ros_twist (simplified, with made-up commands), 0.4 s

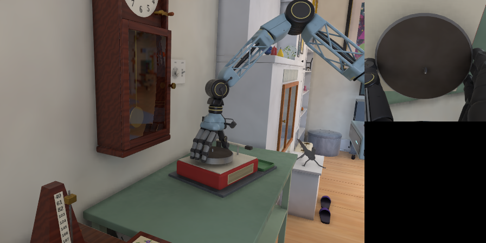R 709 213 860, 1 4 -100, 30 95 4, 152, tips 0 -105 169, 30 95 176, 0 100 171, -30 95 175. Camera 333 1314 1220, 42 -89 -19, -90 -43 2

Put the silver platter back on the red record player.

twist: {linear: {x: -0.001, y: 0.000, z: 0.076}, angular: {x: 0.02, y: -0.02, z: 0.00}}
gripper: {position: 0.152}
thumb: {thumb_x: 0.000, thumb_y: -0.011, thumb_z: -0.011}
index: {index_x: 0.000, index_y: 0.014, index_z: -0.011}
middle: {middle_x: 0.000, middle_y: 0.013, middle_z: -0.010}
ring: {ring_x: 0.000, ring_y: 0.013, ring_z: -0.010}
